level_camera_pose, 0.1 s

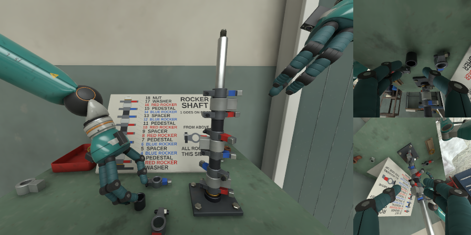R 205 -17 236, -56 82 12, -42 -16 -89, 43, tips 0 -30 145, 12 29 146, -12 30 146. L -95 213 242, 51 85 -15, 27 1 96, 40, tips 0 29 145, 12 -28 146, -12 -28 147. Base. Head 0 11. Camera 263, 0 19 98, 100 0 0
R551496309444582512458484411043t500500500i500500500m500500500 L476553310551585485527501596040t500500500i500500500m500500500 B500500500 E500500

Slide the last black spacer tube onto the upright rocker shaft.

L477557310551585485527501596034t500496499i500503499m500503499
